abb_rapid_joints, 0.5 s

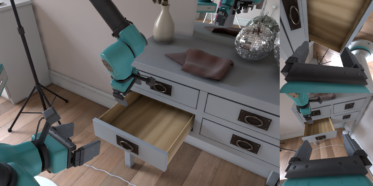R joints 39 37 130 105 57 -8, 464 -305 860, 77 55 -30, 60 -80 7, 94. L joints -20 64 83 121 -49 19, 638 -20 780, 25 30 -92, -66 -64 -39, 94. Camera 515 -730 1290, 18 79 -58, 97 -22 0
T_ROB_R: MoveAbsJ [39.1,36.9,130.2,105.3,57.3,-8.2], vmax, fine, tool0;
T_ROB_R: g_MoveTo 94.0;
T_ROB_L: MoveAbsJ [-20.3,63.6,83.5,121.0,-49.2,19.2], vmax, fine, tool0;
T_ROB_L: g_MoveTo 93.8;

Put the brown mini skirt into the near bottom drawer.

T_ROB_L: MoveAbsJ [-11.7,61.6,72.0,136.1,-42.3,11.2], vmax, fine, tool0;
